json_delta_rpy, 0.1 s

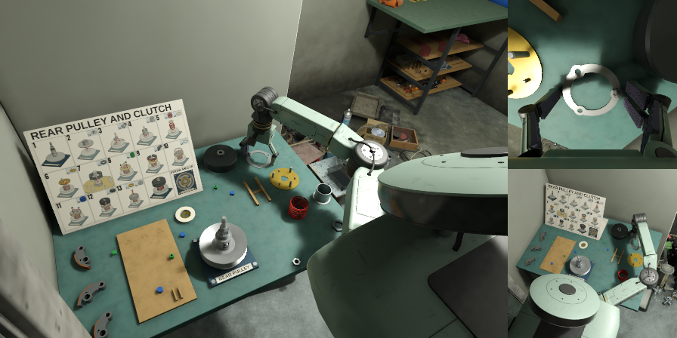R 812 -108 859, 0 0 -100, 83 56 0, 103. Base. Camera 51 379 1699, 60 -37 -71, -46 -88 7

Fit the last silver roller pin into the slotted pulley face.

{"arm": {"position": {"x": -0.9, "y": 0.7, "z": 2.9}, "rotation": {"roll": 0.1, "pitch": -0.1, "yaw": -0.5}}}
